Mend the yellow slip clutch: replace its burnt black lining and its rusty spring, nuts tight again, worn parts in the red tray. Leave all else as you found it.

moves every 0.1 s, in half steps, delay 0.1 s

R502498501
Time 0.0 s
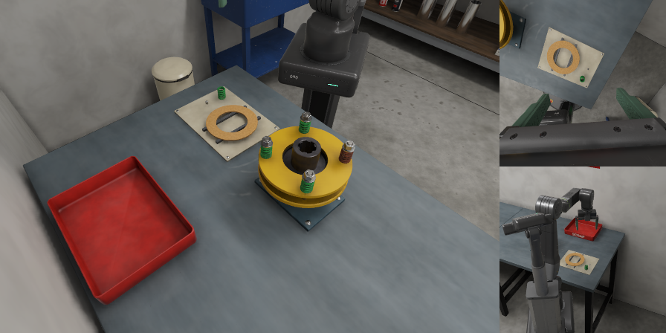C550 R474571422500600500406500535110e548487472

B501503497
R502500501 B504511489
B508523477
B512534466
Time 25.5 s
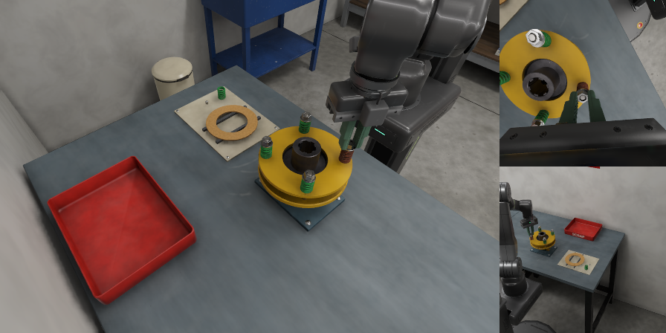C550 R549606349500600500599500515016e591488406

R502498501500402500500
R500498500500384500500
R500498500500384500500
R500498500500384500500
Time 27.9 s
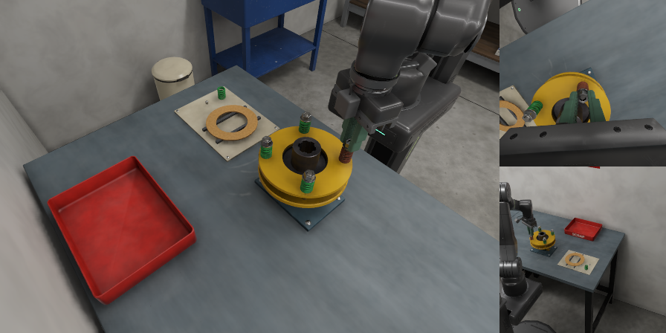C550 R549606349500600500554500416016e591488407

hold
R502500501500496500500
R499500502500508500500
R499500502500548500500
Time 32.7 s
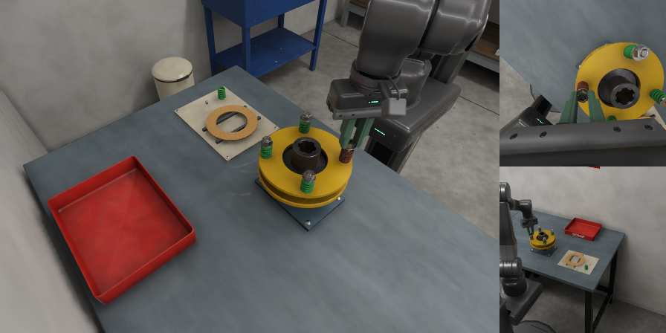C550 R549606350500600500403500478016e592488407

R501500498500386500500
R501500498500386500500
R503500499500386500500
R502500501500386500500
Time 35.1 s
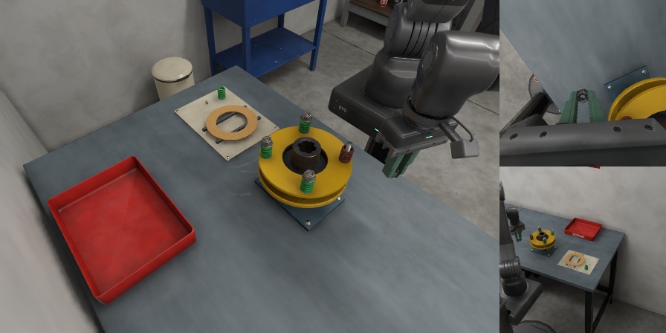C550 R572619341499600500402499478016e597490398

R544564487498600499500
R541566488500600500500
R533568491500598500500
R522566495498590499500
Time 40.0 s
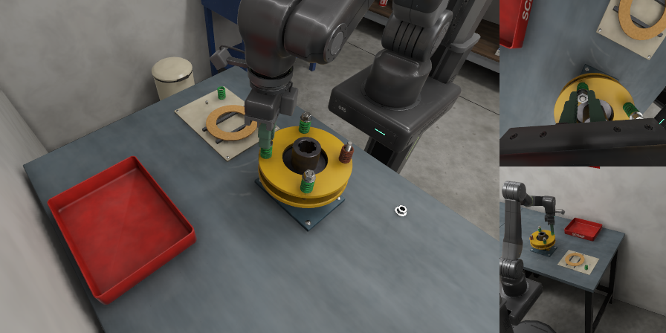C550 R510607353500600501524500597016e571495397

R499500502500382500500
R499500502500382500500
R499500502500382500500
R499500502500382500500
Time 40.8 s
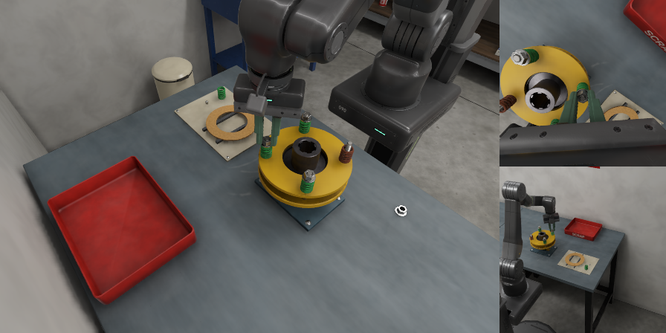C550 R510607353500600500400500495016e572495397

R499500502500382500500
R499500502500382500500
R499500502500382500500
R499500502500382500500
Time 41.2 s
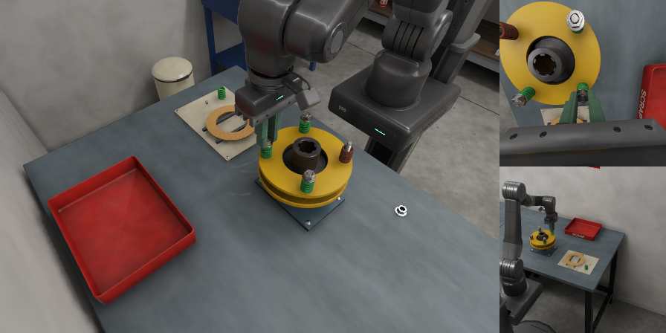C550 R510607353500600500431500427016e572495397

R499500502500384500500
R499500502500384500500
R499500502500390500510
R499500502500430500509
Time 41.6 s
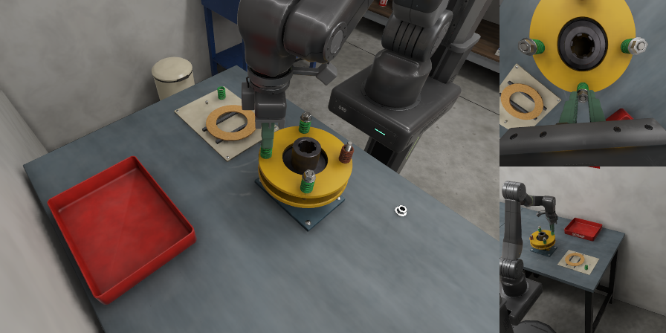C550 R510607353500600500520500402016e571495397

R499500502500474500500
hold
R502498501500508500500
R502498501500548500500
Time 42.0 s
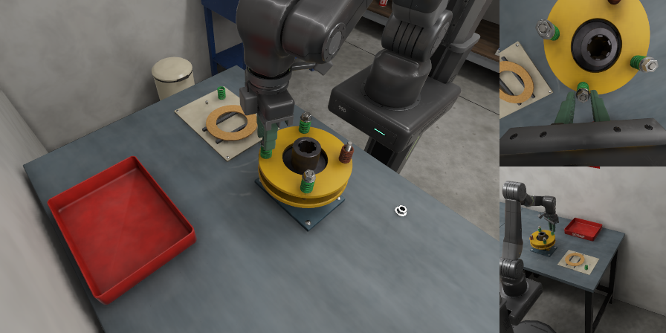C550 R510607353500600500530500405025e571495397

R502498501500592500500
R501500503499614502500
R501498503499616502500
R504498502500616500500
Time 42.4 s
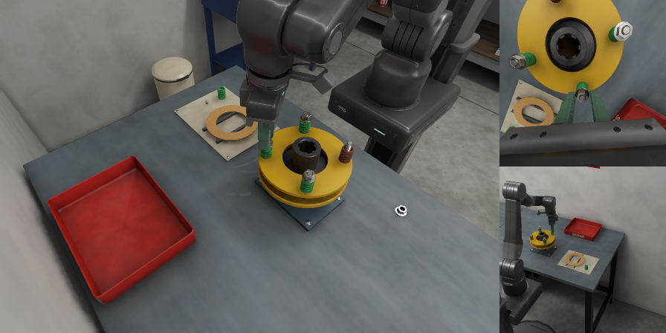C550 R510607353500600500464500407025e571495397

R502498501500618500500
R502500501500618500500
R501498503500616500500
R501498503500616500500
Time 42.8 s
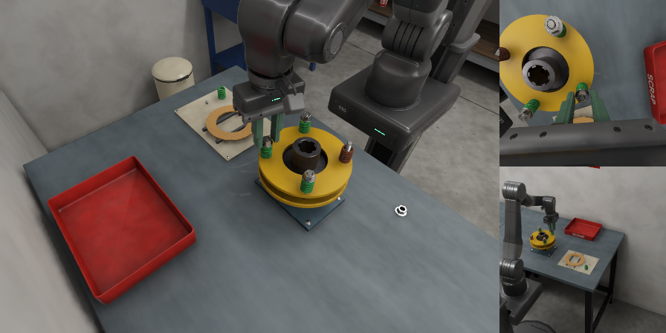C550 R510607353500600500403500478025e572495397

R501498503500616500500
R502500501500616500500
R502500501500618500500
R502498501500618500500
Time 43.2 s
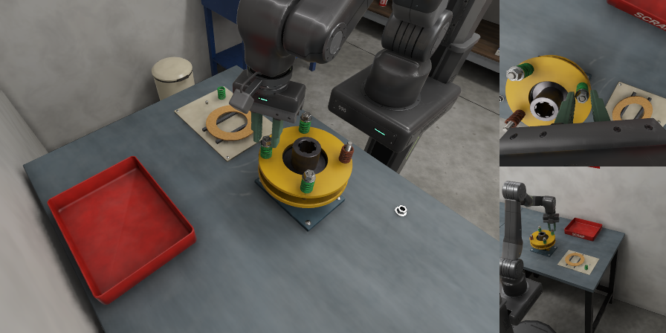C550 R510607353500600500414500551025e571495397

R501498503500616500500
R501498503500616500500
R501498503500618500500
R502498501500618500500
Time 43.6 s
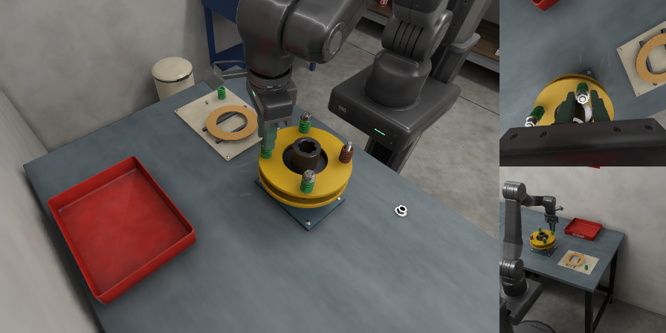C550 R510607353500600500484500599025e571495397

R502500501500616500500
R502500501500616500500
R501498503500616500500
R503498504500616500500
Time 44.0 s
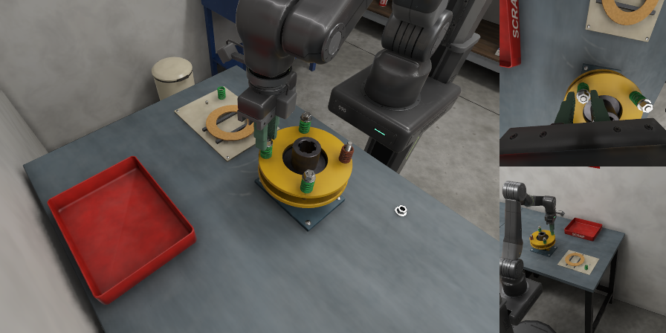C550 R510607353501600500565499576025e571495397

R504498502500618500500
R502498501500618500500
R502498501502608501483
R501500503502568501500
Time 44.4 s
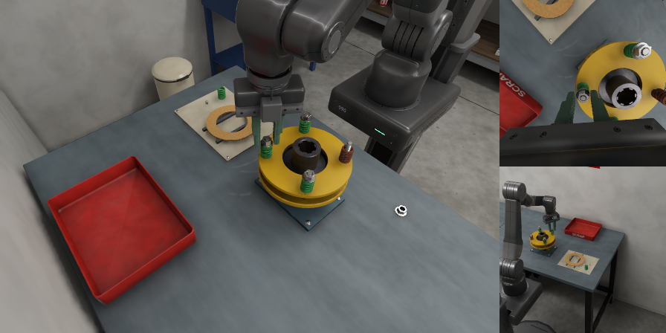C550 R510607353501600500599499490025e571495397

R502500501499524502500
R499498502499504502500
R499498502500492500500
R499498502500452500500
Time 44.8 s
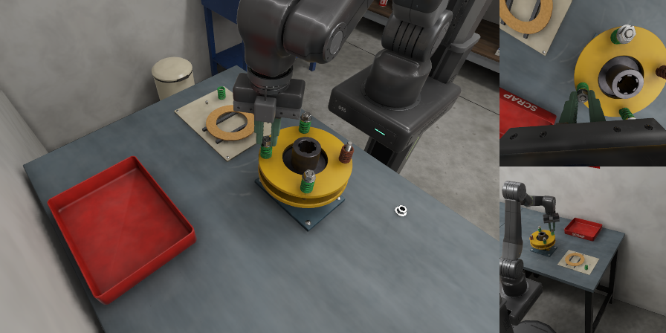C550 R510607353500600500598500481016e571495397

R499498502500408500500
R499498502500386500500
R499498502500380500500
R499498502500380500500
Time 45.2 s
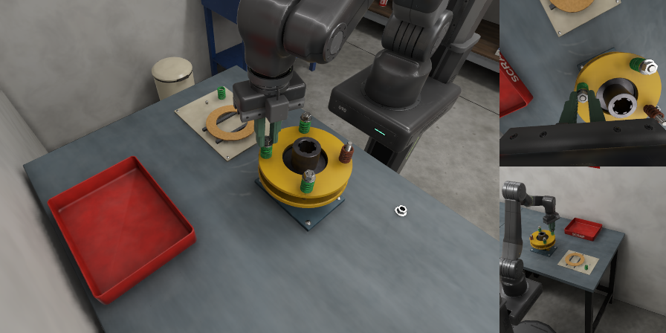C550 R510607353500600501584500554016e571495397

R499498502500382500500
R499498502500382500500
R499498502500380500500
R499498502500380500500
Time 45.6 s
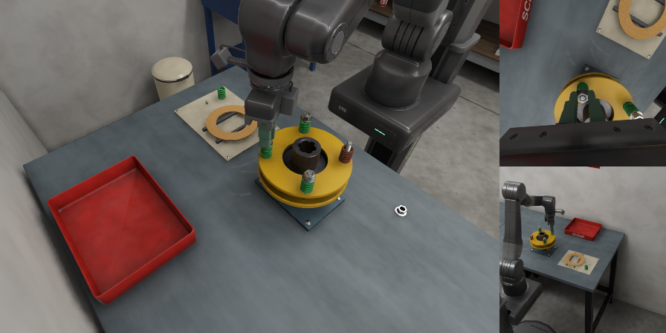C550 R510607353500600500524500597016e572495397

R499498502500382500500
R499498502500382500500
R499498502500380500500
R499498502500380500500
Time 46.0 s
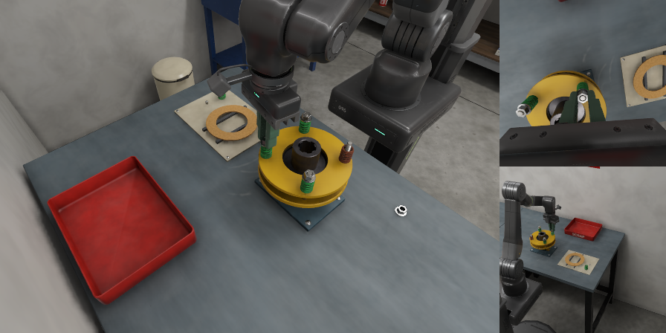C550 R510607353499600500441500581016e572495397

R499498502500382500500
R499498502500384500500
R500498500500384500500
R500498500500382500500
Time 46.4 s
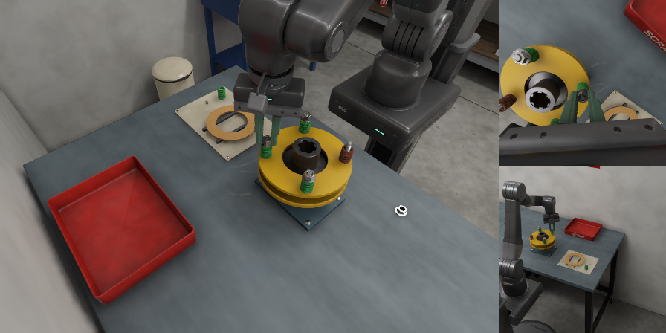C550 R510607353500600500400500506016e572495398

R500498500500382500500
R500498500500384500500
R500498500500384500500
R500498500500384500500
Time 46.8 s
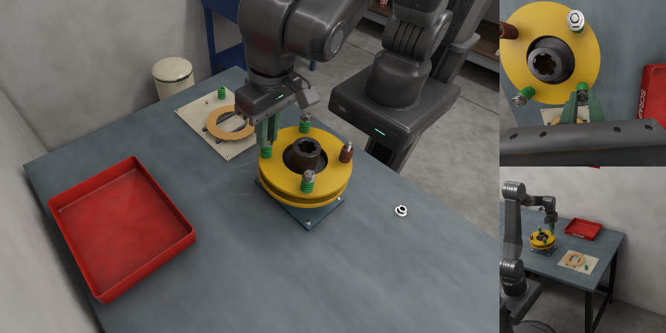C550 R510607353500600500440500420016e572495398

R500498500500382500500
R499498502500382500500
R499498502500392500510
R499498502500432500509
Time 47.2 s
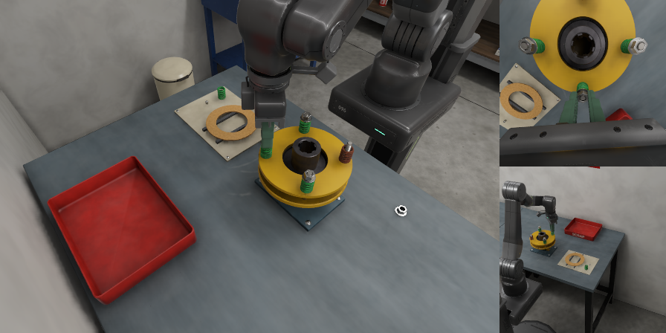C550 R510607353500600500511500401016e572495398

R502498501500474500500
hold
hold
R501500503
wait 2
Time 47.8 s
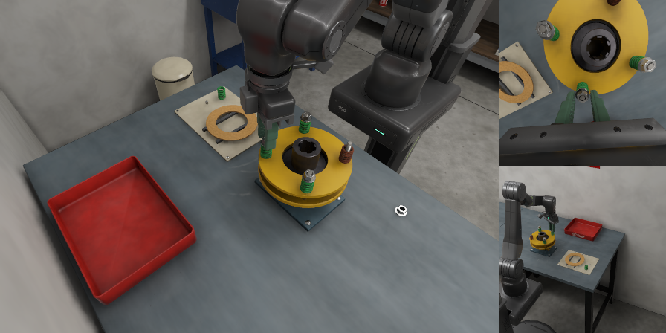C550 R510607353500600500531500405025e571495397

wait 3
R504498502
hold
hold
R501498503
hold
R501498503500508500500
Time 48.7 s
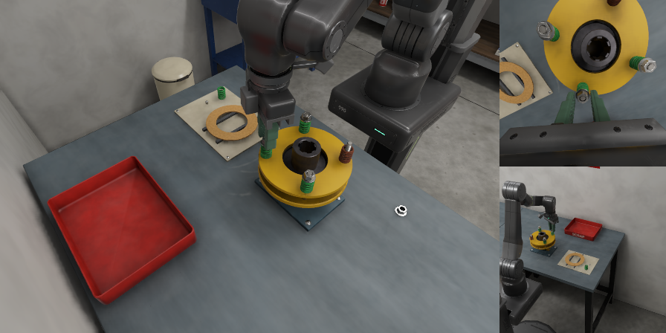C550 R510606353500600500531500405025e572495398

R502498501500548500500
R502498501500592500500
R502498501500612500500
R501498503500616500500
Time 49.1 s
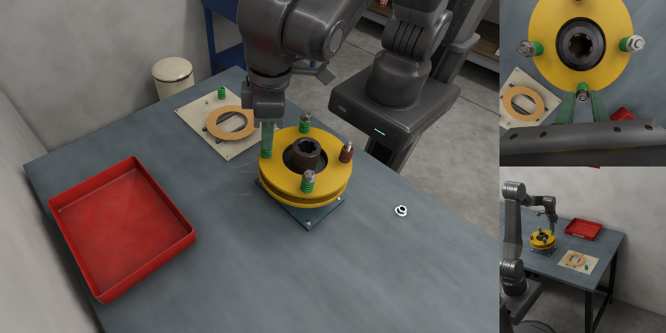C550 R510606353500600500475500403025e572495398

R501500503502618501500
R501500503502618501500
R502498501500616500500
R502498501499616502500
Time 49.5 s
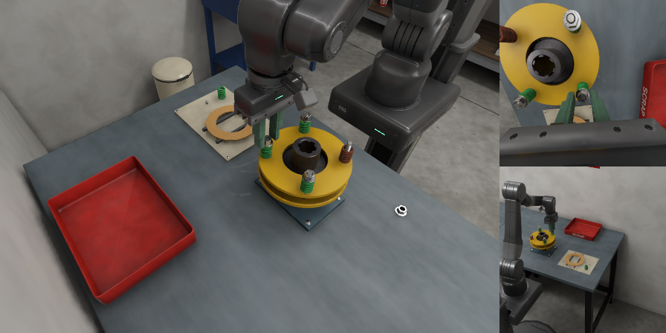C550 R510606353500600500410500457025e572495398

R502498501500616500500
R502498501500618500500
R501498503500618500500
R503500504500616500500
